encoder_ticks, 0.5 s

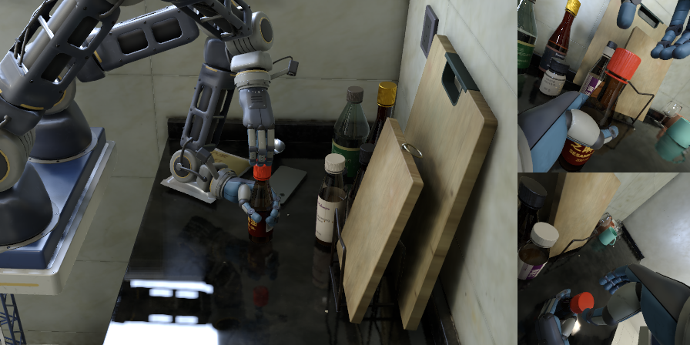R joints -8 34 33 103 129 -78 -36, 632 13 206, 0 0 -100, 18 -98 0, 47, tips 13 9 104, 18 69 106, 3 69 105, -10 70 102. L joints 16 67 15 133 139 87 -120, 638 -11 75, 29 -94 -18, -96 -30 -2, 13, tips 13 -26 103, 18 -56 104, 3 -46 103, -10 -53 100. Torso joints 572. Camera 654 -1010 807, -2 84 -54, 100 3 1
1960,2433,2423,3220,3517,1159,1637,47,13,9,104,18,69,106,3,69,105,-10,70,102,2229,2806,2216,3561,3632,3038,684,13,13,-26,103,18,-56,104,3,-46,103,-10,-53,100,572

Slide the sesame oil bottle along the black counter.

1933,2480,2410,3216,3497,1161,1673,47,13,9,104,18,69,106,3,69,105,-10,70,102,2229,2804,2216,3562,3633,3037,684,0,14,-52,93,17,-45,101,3,-39,100,-9,-48,98,572
